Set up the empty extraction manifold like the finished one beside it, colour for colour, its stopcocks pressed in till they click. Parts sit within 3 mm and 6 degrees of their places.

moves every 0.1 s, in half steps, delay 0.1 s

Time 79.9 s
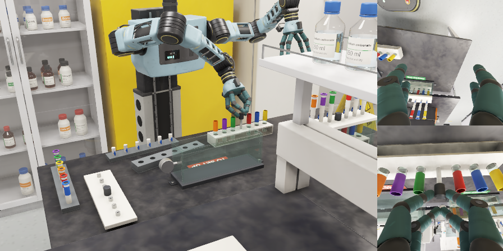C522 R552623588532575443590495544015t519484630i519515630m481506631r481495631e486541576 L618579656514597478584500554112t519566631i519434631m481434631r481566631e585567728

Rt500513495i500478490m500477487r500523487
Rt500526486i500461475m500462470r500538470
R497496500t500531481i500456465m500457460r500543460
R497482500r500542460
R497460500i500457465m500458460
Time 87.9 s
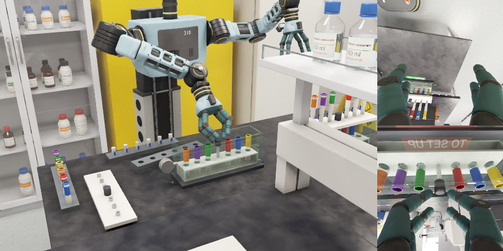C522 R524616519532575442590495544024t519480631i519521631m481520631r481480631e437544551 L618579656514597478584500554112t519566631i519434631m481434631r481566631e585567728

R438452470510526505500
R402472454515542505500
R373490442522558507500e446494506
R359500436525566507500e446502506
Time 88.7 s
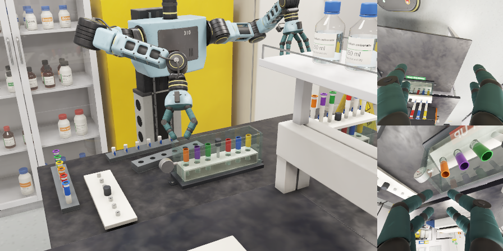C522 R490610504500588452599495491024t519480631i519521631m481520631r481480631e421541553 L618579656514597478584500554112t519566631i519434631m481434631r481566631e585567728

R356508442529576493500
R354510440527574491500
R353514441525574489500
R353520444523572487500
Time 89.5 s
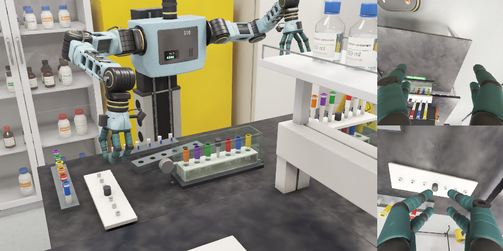C522 R444619485488599488559497420024t519480631i519521631m481520631r481480631e409551555 L618579656514597478584500554112t519566631i519434631m481434631r481566631e585567728

R443588481505534490500e516536491
R469572490
R487544498
hold
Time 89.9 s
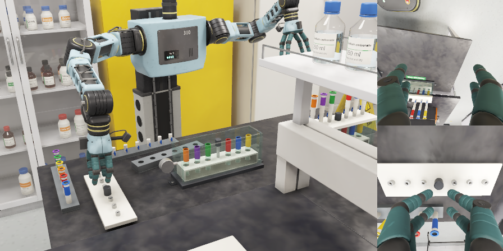C522 R435632482492599494543498410024t519480631i519521631m481520631r481480631e411556554 L618579656514597478584500554112t519566631i519434631m481434631r481566631e585567728

R499506501500500500500
hold
hold
R500500503
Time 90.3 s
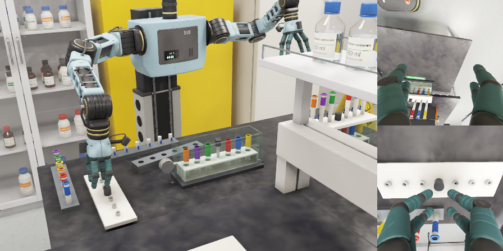C522 R434634481492599494543498410024t519480631i519521631m481520631r481480631e412558553 L618579656514597478584500554112t519566631i519434631m481434631r481566631e585567728

hold
Rt500496500i500504500m500504500r500496500
R500508503
R500518506
R500528506m500502500
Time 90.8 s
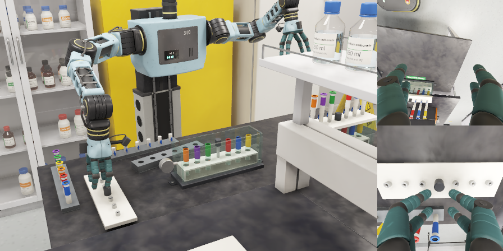C522 R434635482492599494543498410030t519477631i519523631m481523631r481477631e412558553 L618579656514597478584500554112t519566631i519434631m481434631r481566631e585567728

R501532504497500500500
R500532503
R500528503
R499518501
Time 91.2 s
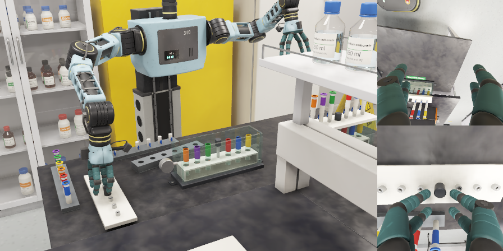C522 R435640482492599493543497410032t519476631i519524631m481524631r481476631e412560553 L618579656514597478584500554112t519566631i519434631m481434631r481566631e585567728

R499510501
hold
hold
hold
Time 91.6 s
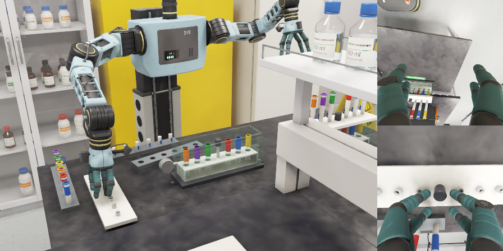C522 R435642482492599493543497410032t519476631i519524631m481524631r481476631e413561553 L618579656514597478584500554112t519566631i519434631m481434631r481566631e585567728

hold
hold
R500498503
hold
hold
R500498503
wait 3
Rt500505500i500496500m500495500r500506500
hold
Ri500496500m500495500r500506500
Rt500504500i500496500m500495500r500506500
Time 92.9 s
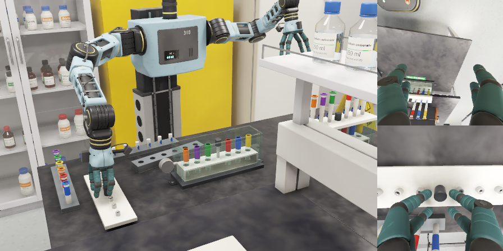C522 R435642482492599493543497410027t519479631i519522631m481521631r481480631e412561553 L618579656514597478584500554112t519566631i519434631m481434631r481566631e585567728

Rt500504500i500496500m500495500r500506500
Rt500504500i500496500m500495500r500506500
Rt500499500i500496500m500495500r500506500
Rt500499500i500501500m500495500r500506500
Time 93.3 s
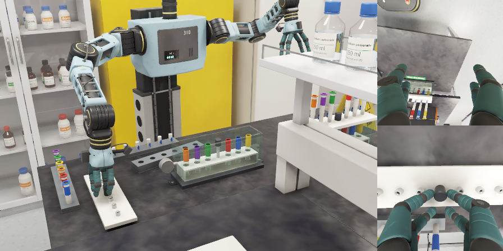C522 R435642482492599493543497410020t519483631i519519631m481516631r481486631e412561553 L618579656514597478584500554112t519566631i519434631m481434631r481566631e585567728

Ri500501500m500495500r500506500
Rm500495500r500506500
Rm500495500r500505500
Rm500495500
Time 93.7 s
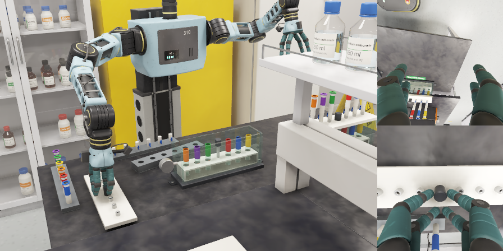C522 R435642482492599493543497410021t519482631i519519631m481511631r481493632e412561553 L618579656514597478584500554112t519566631i519434631m481434631r481566631e585567728

Ri500499500
Rt500512495i500482493m500483491r500518490
Rt500505500i500495500m500496499r500502499
Rt500504499i500494498m500492496r500509496
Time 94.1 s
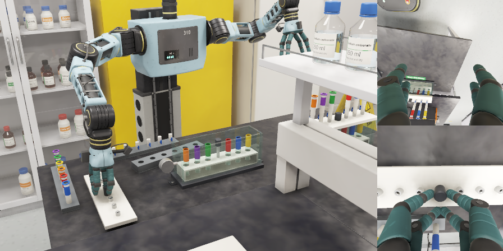C522 R435642482492599493543497410017t519484630i519517631m481507631r481495631e412561553 L618579656514597478584500554112t519566631i519434631m481434631r481566631e585567728

Rt500515494i500477490m500476486r500525485
Rt500526486i500462476m500462471r500538470
R499490501t500528483i500458470m500459465r500541463
R499472501t500528484
R501442501
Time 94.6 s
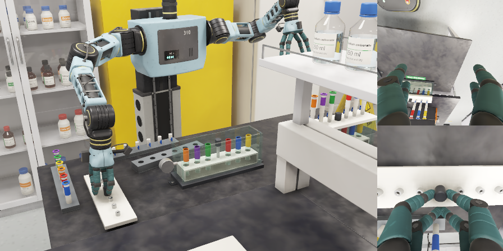C522 R435642482492599493543497410015t519485630i519516631m481506631r481496631e412561553 L618579656514597478584500554112t519566631i519434631m481434631r481566631e585567728

R507410505r500540464
R518378508500488500500e484454506
R533360513500470500500e485448508
R557358521501454499500e493450507
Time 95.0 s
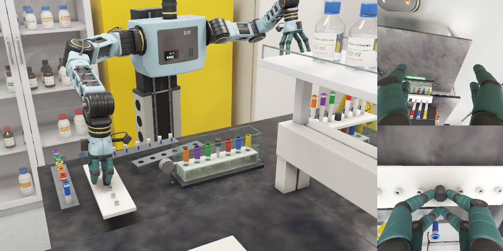C522 R436630482492599492544497410015t519486630i519516631m481506631r481496631e409556554 L617579656514597478584500554112t519566631i519434631m481434631r481566631e585567728

R582370531501442499500e504456502
R608394540500434500500e519462497
R628424549500430500500e533466492
R642452555500426500500e545474487
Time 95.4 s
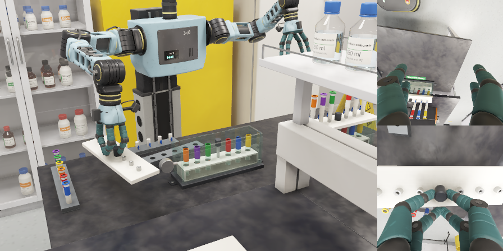C522 R447610486494599490568497427015t519486630i519516631m481506631r481496631e408549555 L617579656514597478584500554112t519566631i519434631m481434631r481566631e585567728

R648474560501424501500e556482484
R653488562501424499500e565488482
R651496563501426499500e575490481
R651498563501426499500e580494484
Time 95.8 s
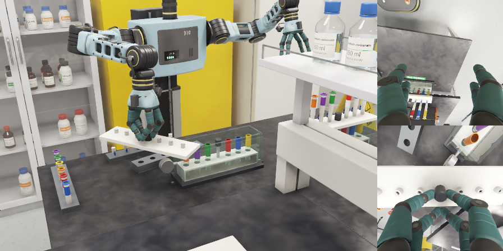C522 R471604495498599489592498461015t519486630i519516631m481506631r481496631e416545553 L618579656514597478584500554112t519566631i519434631m481434631r481566631e585567728

R650498564501428499500e587498486
R650498564501428499500e594500491
R650496564500432497500e601498495
R644498564501436499500e602502502
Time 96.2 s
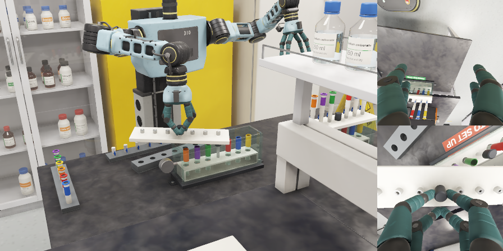C522 R496604505502599489600498501015t519486630i519516631m481506631r481496631e430544551 L618579656514597478584500554112t519566631i519434631m481434631r481566631e585567728

R635498564501442499500e603506507
R613504554501454499500e590510510
R582512540500466497500
R548514524500480497500
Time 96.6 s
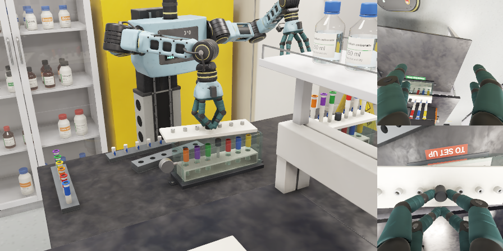C522 R519605515505599491594498534015t519486630i519516631m481506631r481496631e446545552 L618579656514597478584500554112t519566631i519434631m481434631r481566631e585567728

R522508512
hold
hold
hold
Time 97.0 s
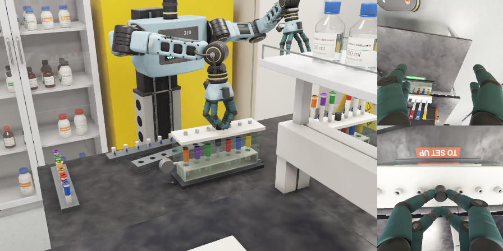C522 R526607518507599492591497542015t519486630i519516631m481506631r481496631e451546553 L618579656514597478584500554112t519566631i519434631m481434631r481566631e585567728

hold
Rt499526485i501458469
R493496501
hold
hold
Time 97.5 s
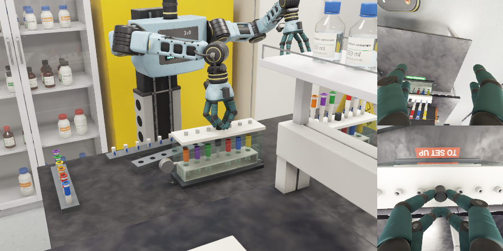C522 R526607518507599492591497542015t519486630i519516631m481506631r481496631e451546553 L618579656514597478584500554112t519566631i519434631m481434631r481566631e584567728

hold
hold
R494500503501500499500
R493504504503502497500
hold
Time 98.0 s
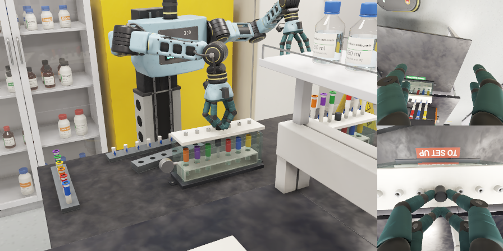C522 R525607518508599492591497542015t518486630i519516631m481506631r481496631e450546553 L618579656514597478584500554112t519566631i519434631m481434631r481566631e585567728

R494500505
hold
hold
hold
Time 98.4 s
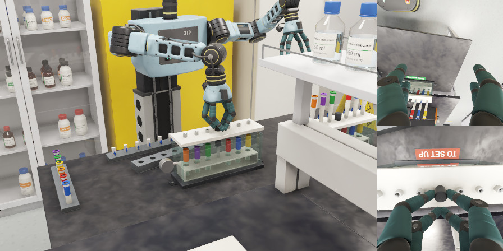C522 R525608518508599493591495541015t518486630i519516631m481506631r481496631e449547552 L618579656514597478584500554112t519566631i519434631m481434631r481566631e585567728

hold
R497498500
R497502500500500497500
R497504500
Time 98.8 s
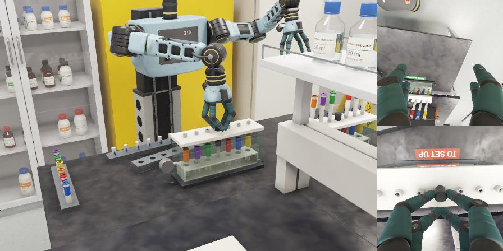C522 R525609518508599493591495541015t518486630i519516631m481506631r481496631e449547552 L618579656514597478584500554112t519566631i519434631m481434631r481566631e585567728

R496504501
R496504501
R496506501
R496506501
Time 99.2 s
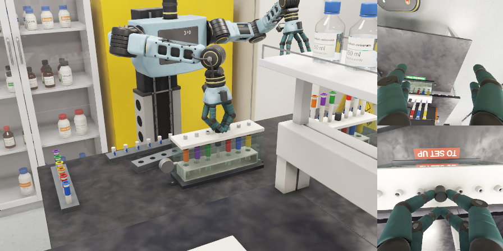C522 R525610518510599493591494541015t518486630i519516631m481506631r481496631e449547552 L618579656514597478584500554112t519566631i519434631m481434631r481566631e585567728

R496506501
hold
hold
hold
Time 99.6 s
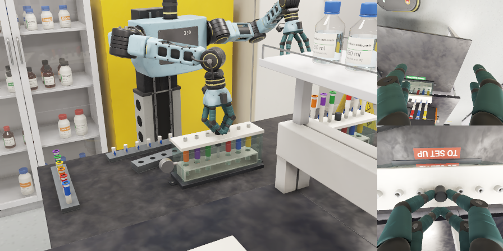C522 R525611518510599493591494541015t518486630i519516631m481506631r481496631e449548552 L618579656514597478584500554112t519566631i519434631m481434631r481566631e585567728

hold
R499500501t500514494i500475488m500476486r500524485
Rt501500500i500501500m500499500r500499500
Rt500498500i500502500m500502500r500498500
Rt500496500i500504500m500504500r500496500
Rt500490500i500510499m500515499r500486499
Rt500487501i500511500m500516500r500482500
